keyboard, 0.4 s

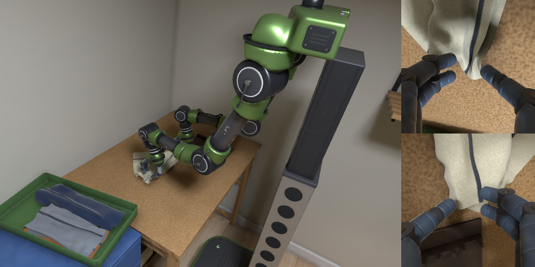R -12 878 1214, -27 95 15, -83 -31 46, 28, tips 0 -23 145, 12 22 146, -12 22 146. L -141 888 1018, -24 96 13, 84 27 -46, 28, tips 0 23 145, 12 -22 146, -12 -21 147. Base. Camera 939, 7 52 85, 99 -13 0

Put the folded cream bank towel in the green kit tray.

R> d2 f19 s1 k2 l3 thumb 0 -3 2 index 0 1 1 middle 0 2 1 L> d1 f18 k2 l4 x1 middle 0 -1 0
